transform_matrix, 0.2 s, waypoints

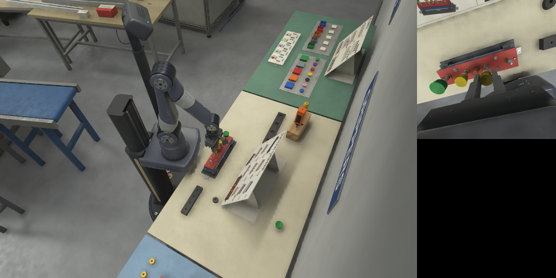R 286 31 134, 0 0 -100, -28 -96 0, 26. Base. Camera 545 -758 1356, -20 56 -81, 97 23 -9
matrix: 0.960 -0.279 -0.001 0.286 -0.279 -0.960 -0.005 0.031 0.001 0.005 -1.000 0.134; gripper: 0.026
base: 0.000 0.000 0.000

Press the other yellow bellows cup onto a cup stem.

matrix: 0.960 -0.281 0.003 0.286 -0.281 -0.960 0.000 0.030 0.002 -0.001 -1.000 0.131; gripper: 0.001
base: 0.000 0.000 -0.001
